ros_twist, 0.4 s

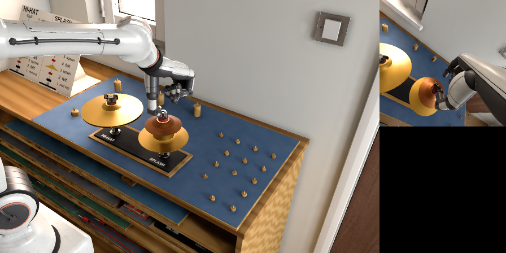R 517 -104 201, 3 -1 -100, 100 0 3, 36, tips 20 27 166, 22 107 168, 9 61 102, -14 58 88, -31 56 80. Base. Camera -180 -644 752, 68 45 -58, 56 -83 2

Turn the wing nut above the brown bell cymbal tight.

twist: {linear: {x: 0.059, y: 0.056, z: 0.000}, angular: {x: 0.00, y: 0.01, z: 0.11}}
gripper: {position: 0.046}
thumb: {thumb_x: 0.005, thumb_y: -0.007, thumb_z: 0.011}
index: {index_x: 0.000, index_y: 0.011, index_z: 0.008}
middle: {middle_x: 0.000, middle_y: -0.001, middle_z: 0.002}
ring: {ring_x: 0.000, ring_y: -0.001, ring_z: 0.009}
little: {little_x: -0.001, little_y: 0.000, little_z: 0.006}
cmd_vel: {linear: {x: 0.000, y: 0.000}, angular: {z: 0.000}}
